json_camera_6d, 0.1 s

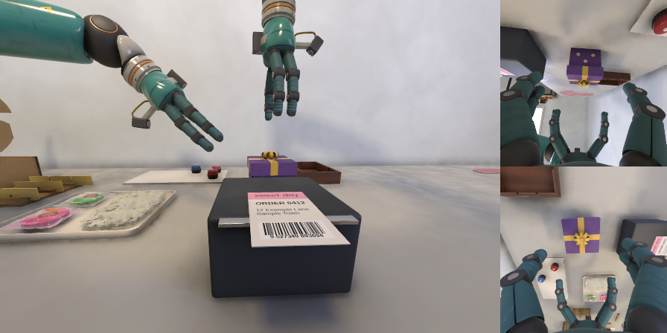R 50 -111 332, 0 98 21, 10 21 -97, 112, tips 0 -65 146, 12 64 147, -12 63 147. L -71 -58 333, 73 65 21, -10 -20 97, 121, tips 0 70 146, 12 -69 146, -12 -68 147. Base. Camera 138, 0 -98 -21
{"right": {"position": [0.050, -0.111, 0.332], "rotation": [0.995, -0.019, 0.097, 0.099, 0.209, -0.973], "gripper": 0.112, "thumb": [0.000, -0.065, 0.146], "index": [0.012, 0.064, 0.147], "middle": [-0.012, 0.063, 0.147]}, "left": {"position": [-0.071, -0.058, 0.333], "rotation": [-0.673, 0.735, 0.082, -0.102, -0.202, 0.974], "gripper": 0.121, "thumb": [0.000, 0.070, 0.146], "index": [0.012, -0.069, 0.146], "middle": [-0.012, -0.068, 0.147]}, "base": [0.000, 0.000, 0.000]}

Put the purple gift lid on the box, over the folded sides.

{"right": {"position": [0.050, -0.120, 0.330], "rotation": [0.995, -0.021, 0.097, 0.099, 0.208, -0.973], "gripper": 0.112, "thumb": [0.000, -0.065, 0.146], "index": [0.012, 0.064, 0.147], "middle": [-0.012, 0.064, 0.147]}, "left": {"position": [-0.071, -0.058, 0.333], "rotation": [-0.673, 0.735, 0.082, -0.102, -0.202, 0.974], "gripper": 0.121, "thumb": [0.000, 0.070, 0.146], "index": [0.012, -0.068, 0.146], "middle": [-0.012, -0.068, 0.146]}, "base": [0.000, 0.000, 0.000]}
